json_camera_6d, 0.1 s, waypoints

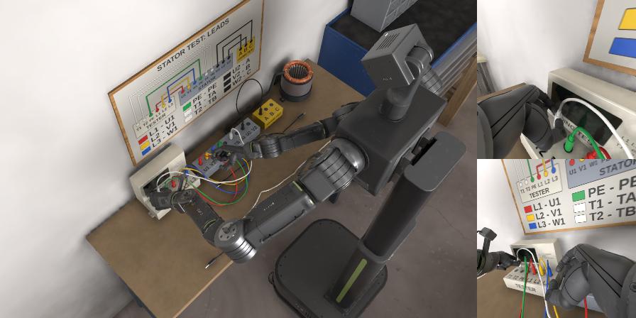R -76 23 1635, -64 74 21, -70 -67 23, 8, tips 15 25 91, 15 54 91, 5 37 62, -8 34 55, -18 32 50. L -280 110 1634, -20 -22 95, 96 -23 15, 2, tips 15 -29 91, 15 -48 93, 5 -38 53, -9 -36 47, -18 -35 43. Base. Camera 2383, 1 -53 -85
{"right": {"position": [-0.076, 0.023, 1.635], "rotation": [-0.317, 0.001, -0.948, -0.701, -0.674, 0.234], "gripper": 0.008, "thumb": [0.015, 0.025, 0.091], "index": [0.015, 0.054, 0.091], "middle": [0.005, 0.037, 0.062], "ring": [-0.008, 0.034, 0.055], "little": [-0.018, 0.032, 0.050]}, "left": {"position": [-0.280, 0.110, 1.634], "rotation": [-0.189, -0.947, -0.258, 0.961, -0.233, 0.152], "gripper": 0.002, "thumb": [0.015, -0.029, 0.091], "index": [0.015, -0.048, 0.093], "middle": [0.005, -0.038, 0.053], "ring": [-0.009, -0.036, 0.047], "little": [-0.018, -0.035, 0.043]}, "base": [0.000, 0.000, 0.000]}

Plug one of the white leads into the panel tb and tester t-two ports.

{"right": {"position": [-0.076, 0.023, 1.635], "rotation": [-0.318, 0.004, -0.948, -0.702, -0.673, 0.233], "gripper": 0.008, "thumb": [0.016, 0.023, 0.091], "index": [0.014, 0.053, 0.092], "middle": [0.005, 0.037, 0.061], "ring": [-0.008, 0.034, 0.055], "little": [-0.018, 0.033, 0.049]}, "left": {"position": [-0.280, 0.117, 1.645], "rotation": [-0.196, -0.945, -0.261, 0.958, -0.241, 0.154], "gripper": 0.000, "thumb": [0.018, -0.052, 0.073], "index": [0.021, -0.025, 0.073], "middle": [0.006, -0.037, 0.054], "ring": [-0.009, -0.035, 0.047], "little": [-0.018, -0.034, 0.044]}, "base": [0.000, -0.001, 0.000]}
